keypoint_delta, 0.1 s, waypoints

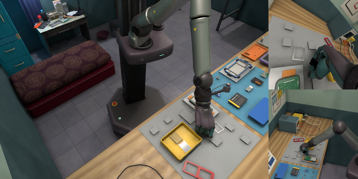R 295 750 404, 0 100 0, 11 0 -99, 18, tips 16 21 107, 18 65 108, 6 43 70, -10 41 62, -21 40 56. Base. Camera 1550, -1 76 65, 100 2 0

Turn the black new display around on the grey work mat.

R500500501499499495498499504t500500500i500498500m500500500l500500500 B500500500
